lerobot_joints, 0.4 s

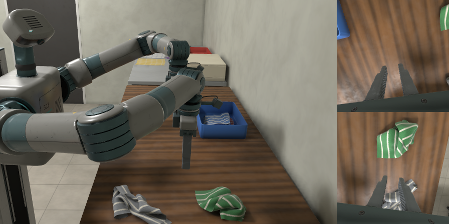R joints 108 35 -95 99 -75 93 65, 602 -167 163, 0 0 -100, -1 -100 0, 30. L joints 112 33 -95 104 -70 93 69, 566 143 191, 0 0 -100, -2 -100 0, 30. Torso joints 568. Base. Camera 567 -1033 676, -3 93 -37, 100 4 2
{"right_j1.pos": 108.1, "right_j2.pos": 34.7, "right_j3.pos": -94.7, "right_j4.pos": 99.3, "right_j5.pos": -74.7, "right_j6.pos": 93.1, "right_j7.pos": 65.1, "right_grip.pos": 24, "left_j1.pos": 112.4, "left_j2.pos": 33.3, "left_j3.pos": -94.8, "left_j4.pos": 103.7, "left_j5.pos": -70.1, "left_j6.pos": 93.0, "left_j7.pos": 69.3, "left_grip.pos": 23, "t1.pos": 568.1, "forward.pos": 0.0, "left.pos": 0.0, "turn_left.pos": 0.0}

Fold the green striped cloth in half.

{"right_j1.pos": 106.4, "right_j2.pos": 33.5, "right_j3.pos": -94.0, "right_j4.pos": 98.2, "right_j5.pos": -76.0, "right_j6.pos": 93.1, "right_j7.pos": 53.8, "right_grip.pos": 21, "left_j1.pos": 112.4, "left_j2.pos": 33.3, "left_j3.pos": -94.8, "left_j4.pos": 103.7, "left_j5.pos": -70.0, "left_j6.pos": 93.0, "left_j7.pos": 69.3, "left_grip.pos": 23, "t1.pos": 568.1, "forward.pos": -0.1, "left.pos": -1.5, "turn_left.pos": 0.0}
